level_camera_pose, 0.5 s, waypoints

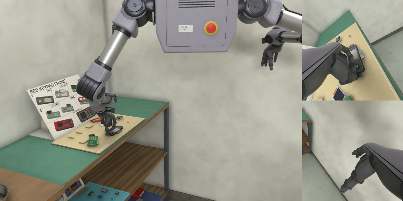R 631 303 1554, 0 100 0, 6 0 100, 96, tips 15 -12 123, 26 105 124, 5 106 125, -16 106 122, -40 102 103. L -238 622 1446, -1 100 -6, -27 -6 -96, 5, tips 16 -32 108, 22 -61 110, 5 -43 73, -11 -40 65, -27 -38 59. Base. Camera 648, -1 30 95, 100 2 0
R658576639500600500506500600096t500500500i500500500m500500500r500500500l500500500 L441656611499600494473494404005t500500500i500500500m500500500r500500500l500500500 B500500500

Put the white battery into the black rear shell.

L436654621499600496459496409027t500516500i501484500m500500501r500500501l500500501
